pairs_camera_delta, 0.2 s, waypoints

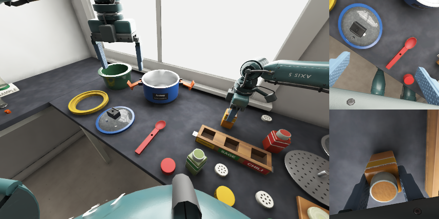R 285 23 530, 0 74 67, -46 60 -66, 45. L -137 -144 398, 0 74 67, 99 8 -9, 110. Base. Camera 441, 0 -74 -67

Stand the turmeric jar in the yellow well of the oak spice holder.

R: position x=-8 y=-15 z=-21 rotation rx=+0.0 ry=+0.4 rz=+0.3 grip=-9 | L: position x=+0 y=+0 z=+0 | base forward=+0 left=+0 turn_left=+0.0
